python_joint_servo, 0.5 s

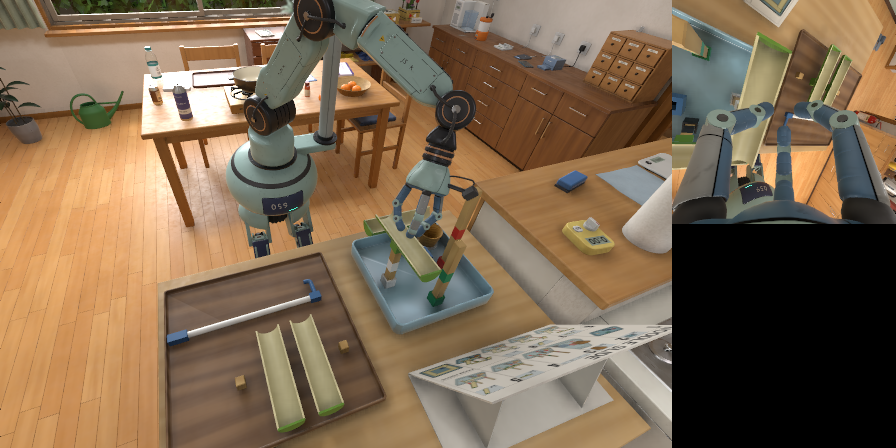R joints -31 24 86 -37 63 144, 535 174 272, 32 -38 -87, -18 -93 34, 28, tips 0 -22 146, 19 11 146, -19 11 146. Torso joints 283. Base. Camera 938 -187 773, -65 29 -70, 37 93 5
arm.servo_j([-0.537, 0.420, 1.505, -0.652, 1.105, 2.521])
arm.gripper.move(0.028)
arm.move_thumb(0.000, -0.022, 0.146)
arm.move_index(0.019, 0.011, 0.146)
arm.move_middle(-0.019, 0.011, 0.146)
torso.move(0.283)
base.move(0.000, 0.000, 0.000)

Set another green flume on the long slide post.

arm.servo_j([-0.300, 0.473, 1.474, -0.546, 1.016, 2.275])
arm.move_thumb(0.000, -0.022, 0.147)
arm.move_index(0.019, 0.010, 0.146)
arm.move_middle(-0.019, 0.011, 0.147)
